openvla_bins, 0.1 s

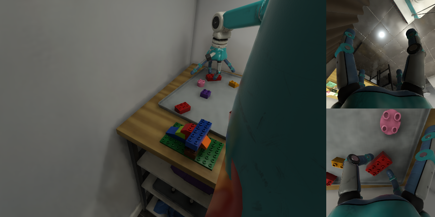R 226 -158 723, 0 77 64, -12 -64 76, 45, tips 0 -29 123, 96 0 108, 0 29 123, -96 0 108. L -295 474 -270, 0 77 64, 53 -54 65, 126, tips 0 73 123, 73 0 123, 0 -73 123, -73 0 123. Base. Head -58 40. Camera 375, 0 -77 -64

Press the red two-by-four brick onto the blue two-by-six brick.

128 129 128 127 128 128 91 128 128 128 128 128 128 128 128 128 128 128 128 128 128 128 128 128 128 255 128 128 128 128 128 128 128 128 128 128 128 128 128 128 128 128 128
